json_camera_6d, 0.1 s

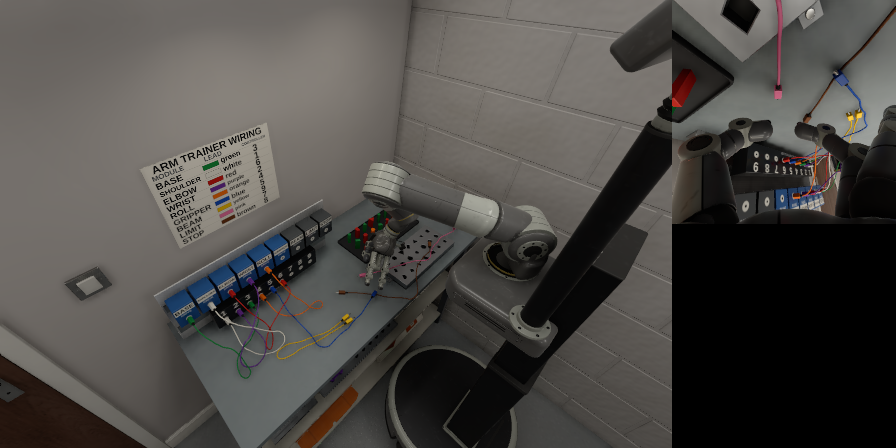R 125 168 1305, -47 75 47, 11 58 -81, 26, tips 0 -26 157, 30 125 157, 0 23 160, -30 124 157. Base. Camera 1084, -2 -74 -67
{"arm": {"position": [0.125, 0.168, 1.305], "rotation": [0.876, 0.324, 0.357, 0.113, 0.581, -0.806], "gripper": 0.026, "thumb": [0.000, -0.026, 0.157], "index": [0.030, 0.125, 0.157], "middle": [0.000, 0.023, 0.160], "ring": [-0.030, 0.124, 0.157]}, "base": [0.000, 0.000, 0.000]}

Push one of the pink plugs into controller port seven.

{"arm": {"position": [0.134, 0.174, 1.314], "rotation": [0.876, 0.308, 0.370, 0.129, 0.590, -0.797], "gripper": 0.026, "thumb": [0.000, -0.026, 0.157], "index": [0.030, 0.125, 0.157], "middle": [0.000, 0.023, 0.160], "ring": [-0.030, 0.124, 0.157]}, "base": [0.000, 0.000, 0.000]}
